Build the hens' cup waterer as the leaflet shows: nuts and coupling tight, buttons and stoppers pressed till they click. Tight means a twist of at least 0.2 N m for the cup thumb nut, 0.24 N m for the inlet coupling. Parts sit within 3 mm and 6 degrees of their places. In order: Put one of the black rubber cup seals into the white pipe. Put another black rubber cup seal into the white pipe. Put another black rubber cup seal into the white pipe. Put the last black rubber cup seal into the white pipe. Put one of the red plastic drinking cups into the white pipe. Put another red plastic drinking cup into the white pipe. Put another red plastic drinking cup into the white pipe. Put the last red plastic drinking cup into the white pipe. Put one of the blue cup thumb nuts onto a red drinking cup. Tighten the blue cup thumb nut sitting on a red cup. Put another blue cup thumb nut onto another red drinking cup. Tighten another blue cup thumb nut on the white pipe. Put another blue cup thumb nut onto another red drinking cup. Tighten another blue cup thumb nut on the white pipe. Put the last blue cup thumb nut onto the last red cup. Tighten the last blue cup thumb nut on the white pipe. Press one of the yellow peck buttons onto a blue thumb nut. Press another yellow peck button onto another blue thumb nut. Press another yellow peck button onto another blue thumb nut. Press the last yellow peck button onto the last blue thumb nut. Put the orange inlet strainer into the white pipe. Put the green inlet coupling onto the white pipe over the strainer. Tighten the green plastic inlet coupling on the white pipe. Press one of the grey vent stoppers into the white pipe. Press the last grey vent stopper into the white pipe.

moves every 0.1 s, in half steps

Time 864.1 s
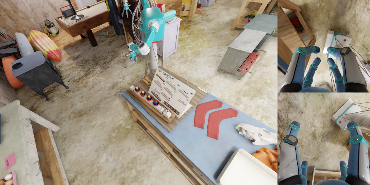C551 R445650750500600499504499400126t500427623i572500623m500572623r428500623e506596790 L455730577500600500413500549026t500520623i521500623m500480623r479500623e492656518

B445489387
B445489386
B446489386
B447488390
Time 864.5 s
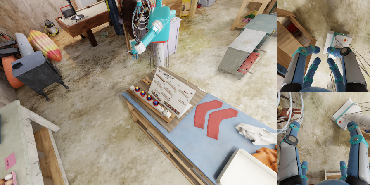C551 R493650764499600499480499402126t500427623i572500623m500572623r428500623e561596789 L460730594500600500427500569026t500520623i521500623m500480623r479500623e482656528

B447487392
B448487393
B450486396
B452485399
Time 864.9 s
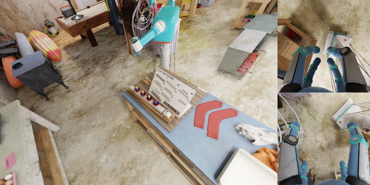C551 R538650766499600500459499409126t500427623i572500623m500572623r428500623e610596775 L469730607500600500444500583026t500520623i521500623m500480623r479500623e475656538

B453485401
B455485404
B456483409
B458483413
